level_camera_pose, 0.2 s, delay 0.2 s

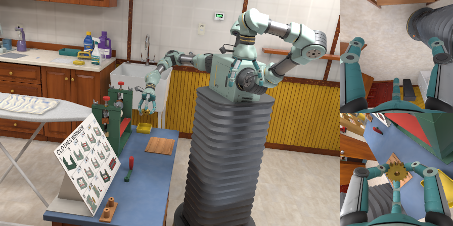R -85 671 1816, -7 63 -78, -1 78 63, 37, tips 0 -25 145, 24 14 145, -23 14 145. L 318 312 1290, 0 100 0, -37 0 93, 142, tips 0 82 147, 71 -41 147, -71 -41 147. Base. Camera 840, 3 35 94, 100 -9 0
R479668704493563422499578563037t500500500i500500500m500500500 L579578573500600500463500593142t500500500i500500500m500500500 B500500500

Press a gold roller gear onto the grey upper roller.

R477662710492554416562568538023t500528485i464478474m534478476
